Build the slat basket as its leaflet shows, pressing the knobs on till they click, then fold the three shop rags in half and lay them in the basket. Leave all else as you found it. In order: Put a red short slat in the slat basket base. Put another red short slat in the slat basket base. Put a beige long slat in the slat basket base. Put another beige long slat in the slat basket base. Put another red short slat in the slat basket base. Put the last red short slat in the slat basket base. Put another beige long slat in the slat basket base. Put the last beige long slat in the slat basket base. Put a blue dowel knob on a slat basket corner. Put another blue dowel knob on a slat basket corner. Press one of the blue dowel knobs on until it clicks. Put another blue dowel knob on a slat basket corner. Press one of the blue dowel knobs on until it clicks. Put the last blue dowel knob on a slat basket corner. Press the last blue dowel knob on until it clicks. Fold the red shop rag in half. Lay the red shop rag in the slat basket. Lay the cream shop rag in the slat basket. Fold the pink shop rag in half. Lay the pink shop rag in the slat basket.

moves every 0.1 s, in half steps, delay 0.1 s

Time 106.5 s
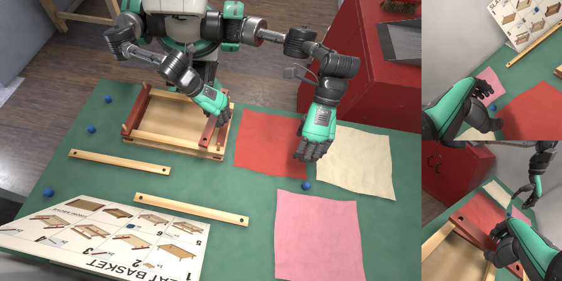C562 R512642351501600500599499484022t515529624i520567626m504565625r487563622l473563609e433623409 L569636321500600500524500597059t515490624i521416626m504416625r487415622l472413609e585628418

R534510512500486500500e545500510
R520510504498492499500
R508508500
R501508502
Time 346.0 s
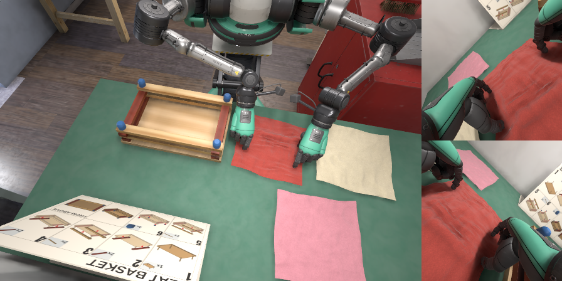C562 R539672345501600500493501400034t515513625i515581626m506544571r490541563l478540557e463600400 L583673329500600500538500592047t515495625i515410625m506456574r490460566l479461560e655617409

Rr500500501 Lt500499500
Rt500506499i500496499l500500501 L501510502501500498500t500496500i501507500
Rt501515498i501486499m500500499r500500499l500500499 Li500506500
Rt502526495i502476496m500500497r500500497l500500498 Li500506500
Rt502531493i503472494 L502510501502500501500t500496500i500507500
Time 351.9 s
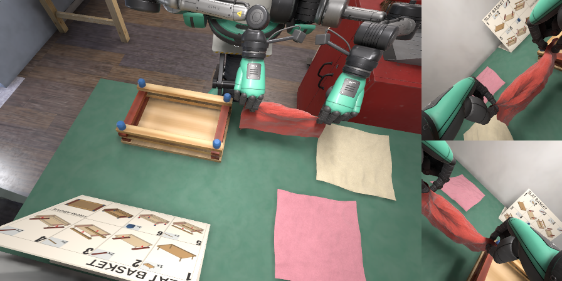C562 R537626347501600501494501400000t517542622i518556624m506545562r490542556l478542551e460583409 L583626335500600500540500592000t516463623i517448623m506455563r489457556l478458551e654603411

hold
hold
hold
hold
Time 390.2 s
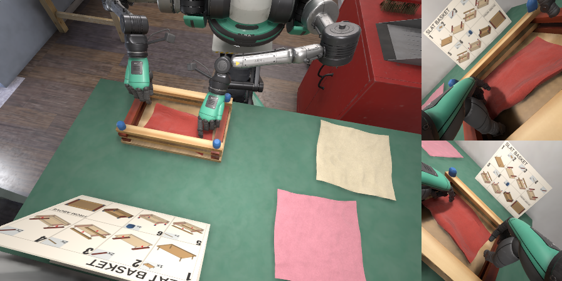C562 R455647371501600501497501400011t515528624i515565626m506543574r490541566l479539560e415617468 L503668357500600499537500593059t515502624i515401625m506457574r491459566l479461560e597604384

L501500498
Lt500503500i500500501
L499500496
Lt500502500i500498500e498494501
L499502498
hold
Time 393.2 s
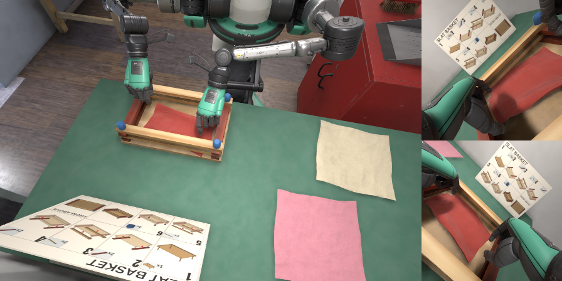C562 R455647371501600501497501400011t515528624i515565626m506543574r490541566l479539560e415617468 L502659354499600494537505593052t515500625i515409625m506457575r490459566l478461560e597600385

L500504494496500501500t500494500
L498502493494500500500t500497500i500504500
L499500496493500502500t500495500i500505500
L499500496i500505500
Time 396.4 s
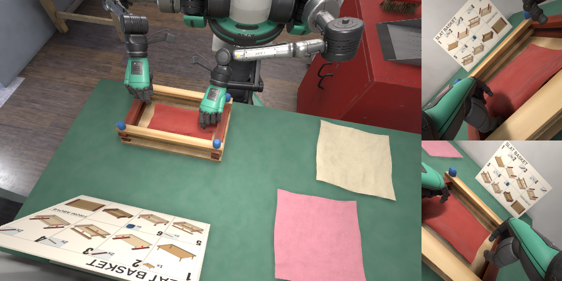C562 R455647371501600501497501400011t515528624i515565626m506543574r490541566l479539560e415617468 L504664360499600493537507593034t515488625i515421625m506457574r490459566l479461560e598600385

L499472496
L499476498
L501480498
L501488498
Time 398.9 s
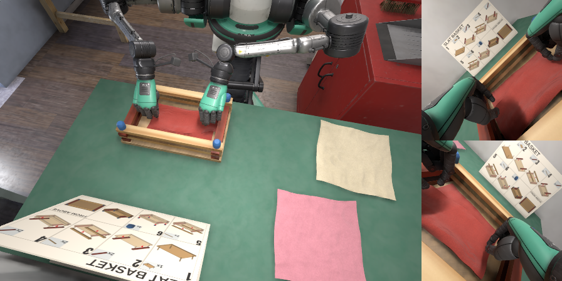C562 R458663365501600501497501400000t515540625i517552626m506543574r490540566l479539559e415618463 L503658356498599488537512592004t515467625i515439626m506456575r490460566l479461559e599598386

R500514500i501494498m500500497 L499502496t500493498i501508498m500500498r500500498l500499498
R499514502m500500497r500500497l500500498 L501502496498500499500t500496500i500504500m499500500r500500501l500499500
R499512502m500500497r500501498l500501498 L501500498i500502501m500500501r500500501l500500501
R500508500t501506498i501493498 L501498498t500499501i500502501m500500501r500500501
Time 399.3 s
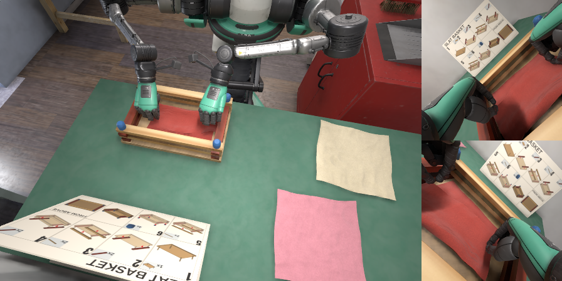C562 R458666365501600501497501400000t515540624i517551626m506543571r490540563l479540556e415618463 L503658354498599486537514592000t515461623i516446625m506456573r490460565l479460558e599598385

Rt502510497i502489496m500501498r500501498 Lt500496500i501504500
Rt502512496i502487495m500500497r500500497l500501498 Lt500497499i501504499
Rm500500497 Lt500491497i501509497m500500498r500500498l500500498
Rm500500497r499501497l500501498 Li501508497m500500497r500500497l501500497
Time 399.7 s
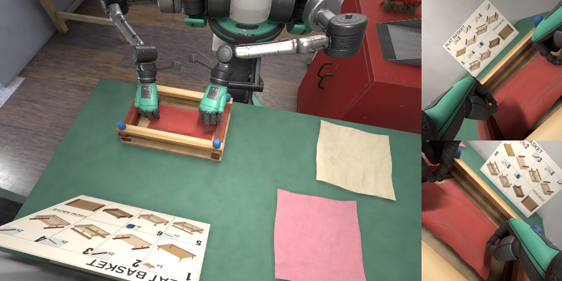C562 R458667365501600500497501400000t515541624i517550625m506544567r490541560l478541554e415618463 L503658354498599486537514592000t515460625i517447626m506456574r490460566l479461560e599598385

Rt502512496m500501497l500501498 Lt500495499i500505499m500500497r500500497
Rr500501498 Lm500500497r500500497l501500497
Rr500501498 L499500498m500500497r500500497
Rl500500499 L499502498i501505498m500500497r500499498l500499498
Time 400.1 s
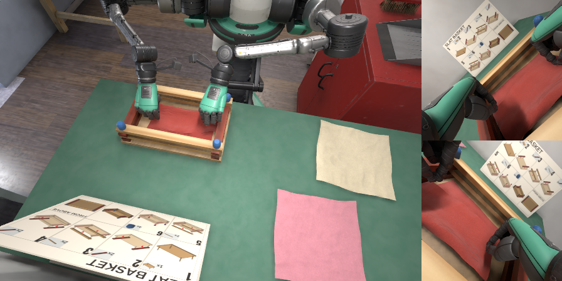C562 R458667365501600501497501400000t514541624i517550625m507545564r490542557l478542552e415618463 L504658354498599486537514592000t515459625i516448626m506456571r490460563l479461557e599598385

hold
hold
hold
hold
R498504501 Li501504499
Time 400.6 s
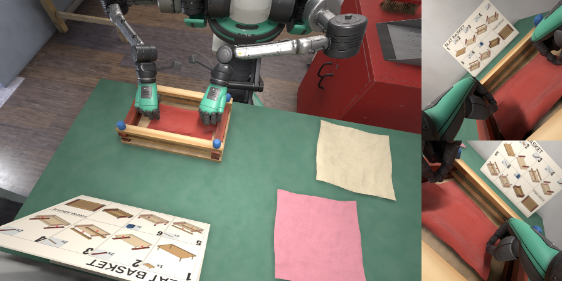C562 R458667365501600501497501400000t514541624i517550625m507545563r490543556l478542551e415618463 L503658354498599486537514592000t515459625i517448626m506456568r490459561l479460555e599598385

R495502503
R491502503
R489502503
R487502502 Lt500496498
R486502504
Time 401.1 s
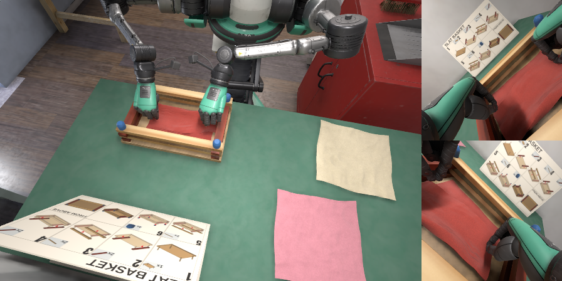C562 R457667365501600501497501400000t514541624i517550625m507545563r490543556l478542551e415618464 L503659354498599486537514592000t515459625i517447626m506456568r490459561l479460555e599598385

R486502504 Lt500497498
R486502504
R489502503
R491496503
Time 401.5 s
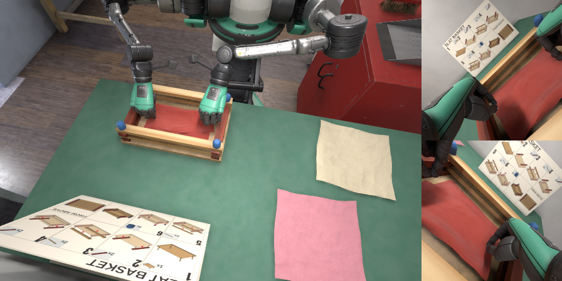C562 R454667366501600501497501400000t514541624i517550625m507545563r490543556l478542551e415619466 L503658354498599486537514592000t515459624i517448626m506456568r490459561l479460555e599598385

R493490502
R496480501
R499472502m500500499
R501468504
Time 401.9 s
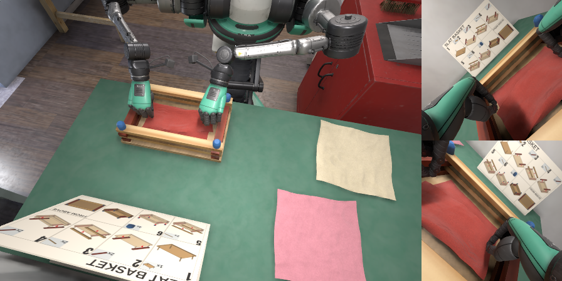C562 R453665366501600501497501400000t514541624i517550625m507545563r490543556l478542551e415619467 L503659354498599486537514592000t515459624i517448626m506456568r490459561l479460555e599598385

R501466504
R501464502
R501466502
R503466505t502508497i502492497m500501499r500501499l500500499
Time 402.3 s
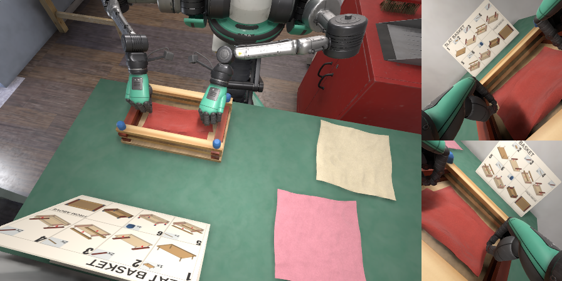C562 R453658367501600501497501400000t514541624i517550625m507545562r490543556l478542551e415618467 L503659354498599486537514592000t515459624i517448626m506456568r490459561l479460555e599598385

R501466504t501503499i501497499m500500501r500500501l501499500
R501470502m500499503r500499502l501499502
R501478502m500499504r500499504l501499503
R501488502m500499504r500499503l501499503
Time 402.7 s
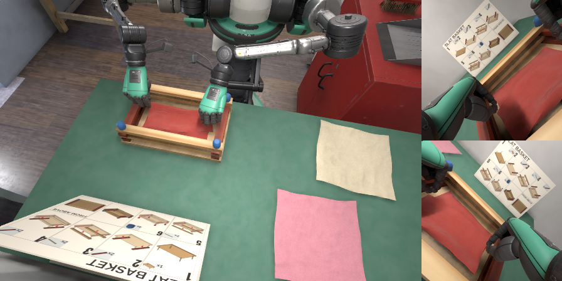C562 R453651368501600501497501400000t514540624i517551626m507545563r490543556l478541551e415617467 L503659354498599486537514592000t515459624i517448626m506456568r490459561l479460555e599598385

Li500503499
R500498500r500499501
Rm500500501l500500501 Li501503499
Ri501497499r500500501 Li501503499
L502502501
L504508501
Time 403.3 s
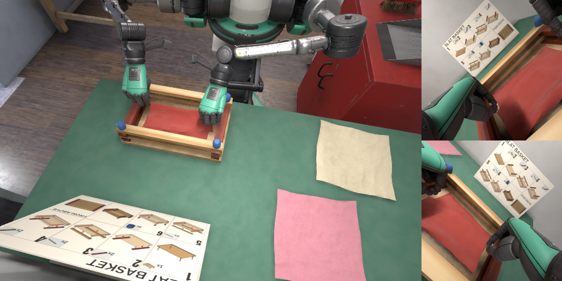C562 R453650368501600501497501400000t514540624i517551626m507544568r490541560l478540555e415617467 L503659354498599486537514592000t515459624i517448626m506456568r490459561l479460555e599598385

L506514502
Rt501503499 L508518502
L510520503
L510520501
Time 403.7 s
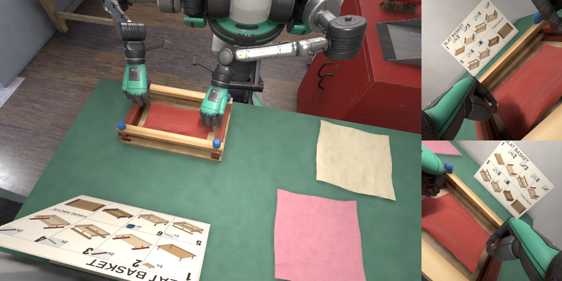C562 R453650368501600501497501400000t514540624i518551626m507544568r490541561l478540555e415617467 L504661354498599486537514592000t515459624i517448626m506456568r490459561l479460555e600600385

L508518502
L506518502
L504514501
L502510501
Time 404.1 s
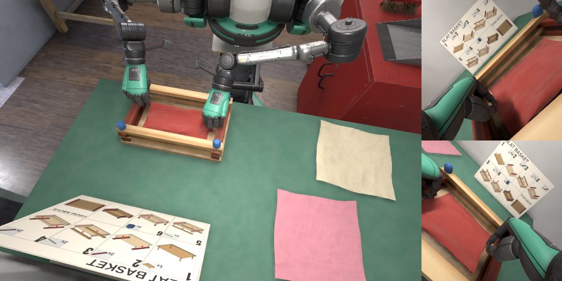C562 R453650368501600501497501400000t514540624i518551626m507544568r490541561l478540555e415617467 L506665354498599486537514592000t515459624i517448626m506456568r490459561l479460555e601602385

L500508500
L500508500
L500508500
Lt501492497i501508497
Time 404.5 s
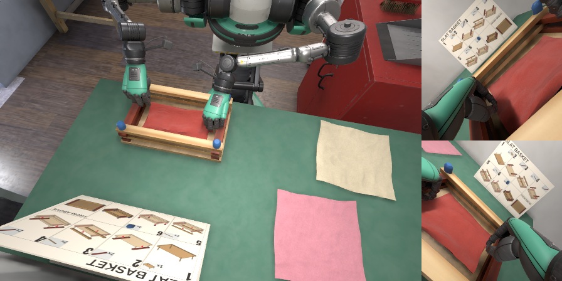C562 R453650368501600501497501400000t514540624i518551626m507544568r490541561l478540555e415617467 L506667354498599486537514592000t515459624i517448626m506456568r490459561l479460555e601603384

L500508500500500500500t501488496i501512495m500499498r500499498l500499499
Lm500500497r500500497l500499498
Lt500497499i500503499m500500497r500500497
L501508502t501497499i501502499m500500499r499499498
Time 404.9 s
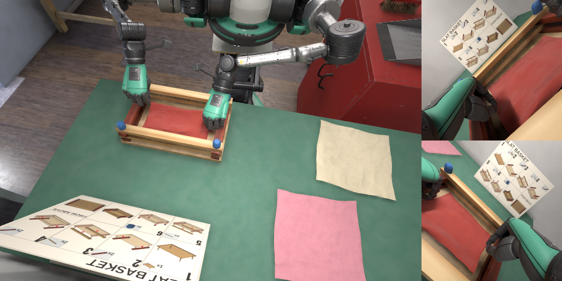C562 R453650368501600501497501400000t514540624i518551626m507544568r490541561l478540555e415617467 L506667354498599485537515592000t514458624i517449625m506456566r490458560l479459554e600603384

Lm500500501r499500500l500500501
Rt501502498 L501506504501500498500t501497499i501503499m500500502r500500501l500501501
L499504504496498493500t501495498i501505498m500500502l500501502
Ri500497499 L497502503492496485500t501490497i501510497m500500501l501500500e467482505
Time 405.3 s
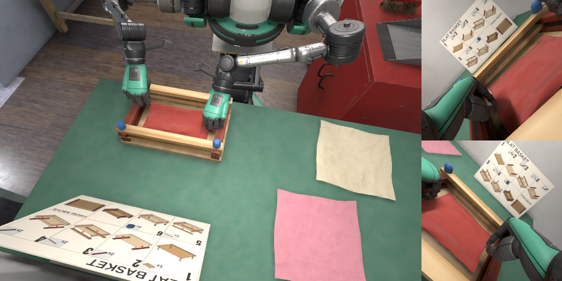C562 R453650368501600501497501400000t515540624i518551626m507544568r490541561l478540555e415617467 L506667354499599484537515592000t514459624i517447625m506456566r490458560l478459554e600603384

L497500503487496479500t502489497i502512496m500500498r500499498l500499498
L497500503486496479500t501491498i501510497r500499497
L498500501485496481500i501510496m500500497l500499498
L498502501488496486500t502490497m500499498r500499498
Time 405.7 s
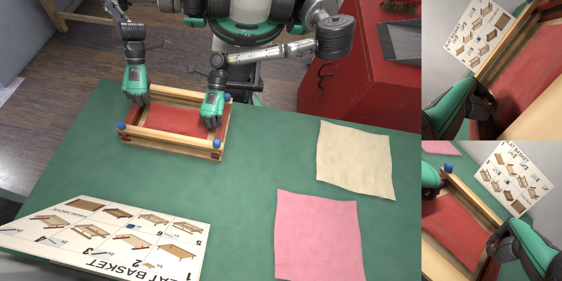C562 R453650368501600501497501400000t515539623i518551625m507544568r490541561l478540555e415617467 L506668354513596476537518591000t514458624i518448626m506456565r490457558l478459552e592600385

L500502500492498491500i501511496
L500502500t502489496m500499499l500500499
Rt500504499 Li502512496
hold
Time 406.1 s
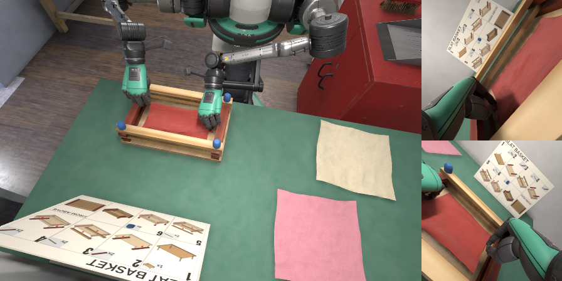C562 R453650368501600501497501400000t515539623i518551625m507544568r490541561l478540555e415617467 L506668354519594471537520591000t514457624i516448626m506455563r490457556l478458551e588599386

Lt502493498i501509497
Lt502495499i501506498m500501501r500501501l501500501
Lm500501502l501501502
L501502498t502492498i501508497
L501502496t502491497i501510497
L500504492498500499500t502488497i501511496m500499499r499500499l500499499
L501504490t502486496i502512495
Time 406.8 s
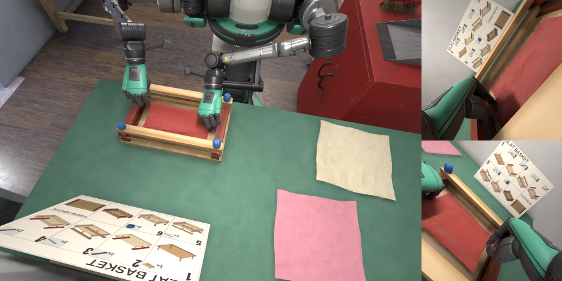C562 R453650368501600501497501400000t514540623i518551625m507544568r490541561l478540555e415617467 L506668354519594471537520591000t513459625i517450625m506456565r490458558l479459553e588599386

L500504487498500501500t503485496i502514495r500499499
L500504485m500500499r500499499
L498502485498500501500
L498502487
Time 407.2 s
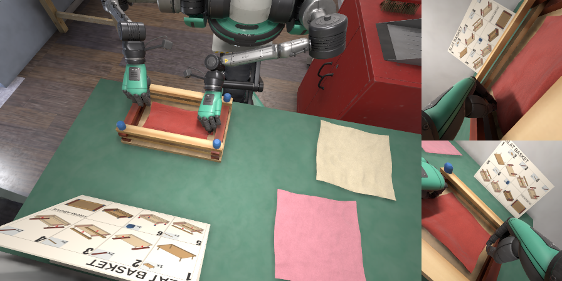C562 R453650368501600501497501400000t514540623i518551625m507544568r490541561l478540555e415617467 L506668352519594470536522591000t512457625i516448626m506455564r490457557l478458551e588599386

L499502489498500499500
L500502492498500499500
L500502494
hold
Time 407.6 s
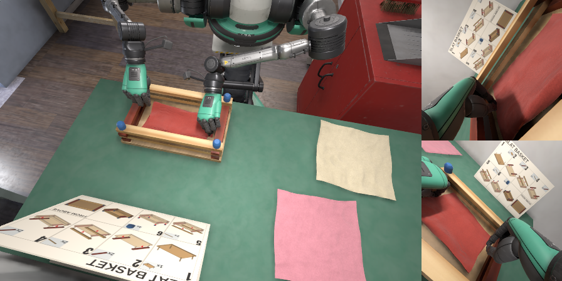C562 R453650368501600501497501400000t514540623i518551625m507544568r490541561l478540555e415617467 L506668349519593469536523590000t512457625i516448626m506455563r490457556l478458551e587600386

hold
hold
L501502502
L500502506
L501502511502500499500
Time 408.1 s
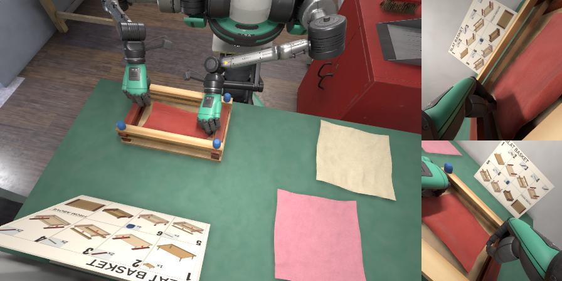C562 R453650368501600501497501400000t514540623i518551625m507544568r490541561l478540555e415617467 L506668349519593468536523590000t512457625i516448626m506455563r490457556l478458551e587600386

L500502513504500499500
L502502515506500500500
L502502515506500500500e499494502
Ri500497499 L502502513504500499500
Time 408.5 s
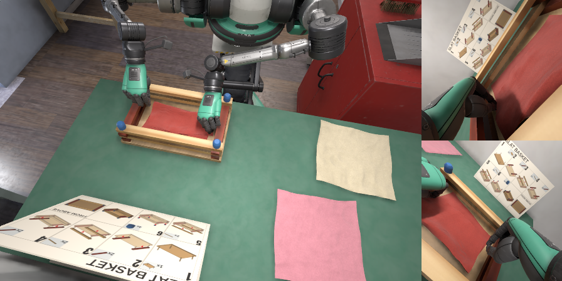C562 R453650368501600501497501400000t514540623i518551625m507544568r490541561l478540555e415617467 L506668352519594471536520591000t512456625i516448626m506455563r490457556l478458551e588600386

L500502515504500499500
L500502515507500498500
L500502513
L501498509504500499500
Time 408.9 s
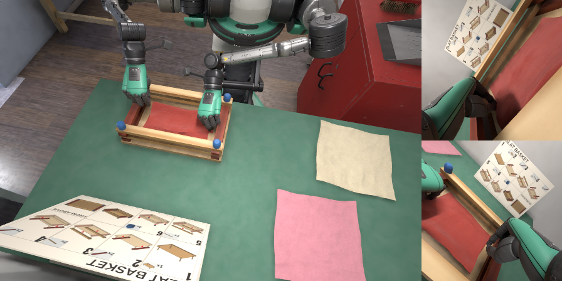C562 R453650368501600501497501400000t514540623i518551625m507544568r490541561l478540555e415617467 L506668355520595475536517592000t512456625i516448626m506455563r490457556l478458551e587599386

L502492507
L499484504502500501500
L498478501502500499500t503488496i502513495l500500499
L494472498504500499500t504487496i503514495
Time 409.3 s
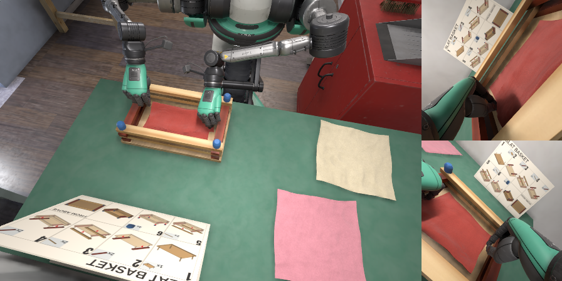C562 R453650368501600501497501400000t514540623i518551625m507544568r490541561l478540555e415617467 L506666356520595477537515592000t512457625i516448626m506455563r490457556l478458551e588599386

L490470497506500500500t504486495i503515494
L490474497506500500500t503495498i501506498
L492480500504500499500m500501503r500501503l501501503
L496490501502500499500t502494497i499507497m500501505r500502504l501501504
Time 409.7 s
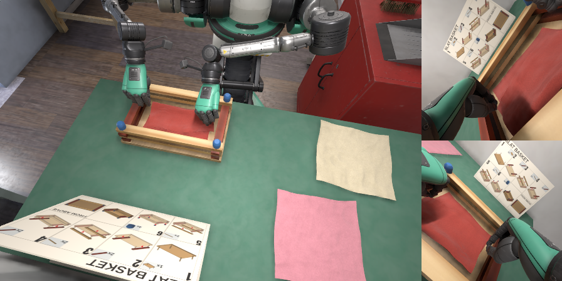C562 R453650368501600501497501400000t514540623i518551625m507544568r490541561l478540555e415617467 L504661355521596480537511592000t513457625i518448626m506455563r490457556l478458551e588597387

L498496501m500501503r500501503l501501503
Lt502495498i500506498m500500502r500501502
Li500505498l500500501
L500500500t502498499i500503499
Lt513496499i500491502m500501506r500500501
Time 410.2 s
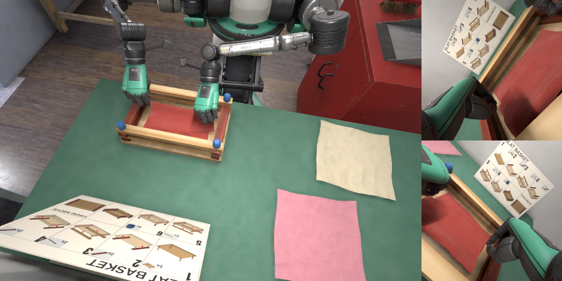C562 R453650368501600501497501400000t514540623i518551625m507544568r490541561l478540555e415617467 L504660356521596481537510593000t513458624i517448626m506456567r490459560l478460554e587597387

Lt535480490i499457501m499494534r500503516l502503504
Lt546466476i504428487m497454557r497482550l499498528
Lt535457463i506424471m499399533r493431555l490466548
Lt510456458i509452473m500402502r493400523l480422529
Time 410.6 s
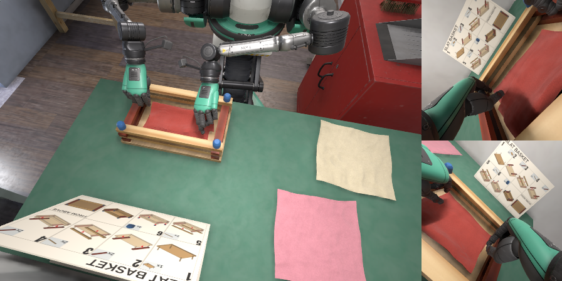C562 R453650368501600501497501400000t514540623i518551625m507544568r490541561l478540555e415617467 L504660355521596481537510593007t555435610i518392623m505433619r489456597l478463573e587597387

Lt498470471i507481485m500438477r496419491l483421502
Lt493484485i503490492m500485491l491459489
Lt497497498i497506506m499495496r500490492l500491494
Lt498513509i491537523m498535509r500517510l500506504
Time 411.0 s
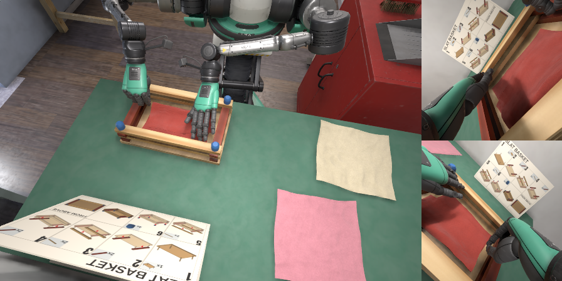C562 R453650368501600501497501400000t514540623i518551625m507544568r490541561l478540555e415617467 L504660356521596482537510593020t558398575i525360602m505365618r483361604l462384592e587597387

Lt492528513i492569525m499578490r503570512l505540512
Lt480540509i496576514m501584463r506595479l513571492
Lt468545496m502552450r507573453l514567466
Lt475531493i501523497m502516466r503530453l506535457
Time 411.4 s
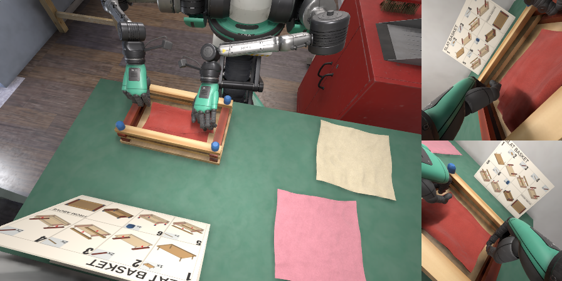C562 R453650368501600501497501400000t514540623i518551625m507544568r490541561l478540555e415617467 L504660355521596481537510593000t543430588i516434628m505450597r488447602l473442597e587597387

Lt486517495l505508476
Lt495505499i500504499m500501496r500500492l504500494
Lt498502499i501504499l501500497
L504504499t498502499m500500499
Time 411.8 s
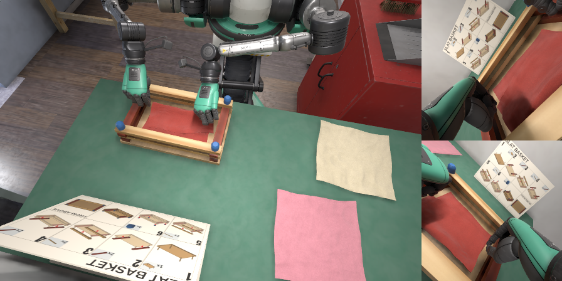C562 R453650368501600501497501400000t514540623i518551625m507544568r490541561l478540555e415617467 L504660355521596481537510593000t524454581i517449625m506456575r490460567l478462563e587597387

L507508498501500498500
L512516495501502496500t499501500
L514520494501502496500t499500500e502502499
L514520494501502496500
